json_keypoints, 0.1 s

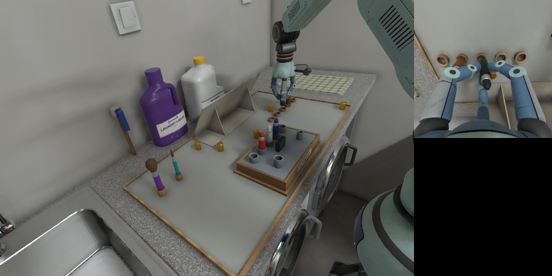R 452 -341 78, -1 0 -100, 54 84 0, 15, tips 0 -12 147, 15 10 146, -14 8 146. Base. Camera 96 469 475, 61 -58 -55, -75 -65 -15
{"arm": {"points": [453.2, -341.3, 197.5, 443.1, -355.6, 77.5, 461.9, -326.1, 77.5], "thumb": [0.0, -12.4, 146.9], "index": [15.5, 9.6, 146.3], "middle": [-13.6, 8.2, 146.4]}, "base": [0.0, 0.0, 0.000]}

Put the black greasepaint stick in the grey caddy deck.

{"arm": {"points": [441.3, -313.0, 223.5, 435.2, -321.0, 103.5, 445.9, -304.0, 103.5], "thumb": [0.0, -5.2, 143.4], "index": [7.4, 4.6, 142.3], "middle": [-5.9, 3.3, 142.4]}, "base": [-0.1, 0.0, 0.000]}
